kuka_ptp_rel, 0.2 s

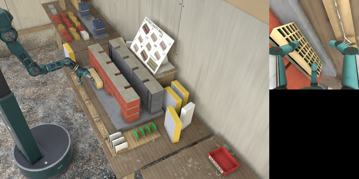R joints 12 7 80 -50 -55 -86, 517 -174 844, 42 -14 -90, -14 97 -21, 95, tips 0 -56 152, 49 28 152, -48 28 153. Torso joints 781. Base. Camera -409 -1560 2245, 54 49 -68, 68 -74 0

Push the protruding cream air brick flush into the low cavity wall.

PTP_REL {A1 0.29, A2 1.66, A3 -2.18, A4 -0.20, A5 0.58, A6 0.29}
